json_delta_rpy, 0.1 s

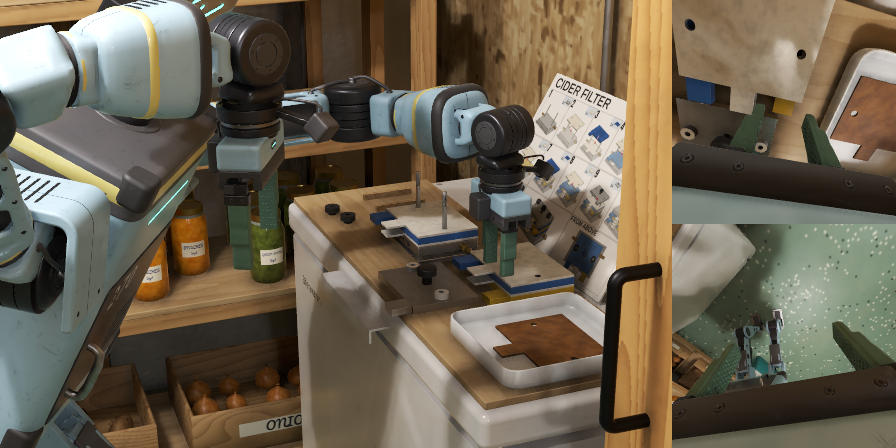R 354 -247 302, 0 0 -100, 0 -100 0, 110. L 605 246 78, -1 0 -100, 48 -88 -1, 46. Base. Camera 648 -1357 748, -17 92 -35, 98 17 -3

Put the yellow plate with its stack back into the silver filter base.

{"left": {"position": {"x": 0.1, "y": -0.1, "z": -3.0}}}
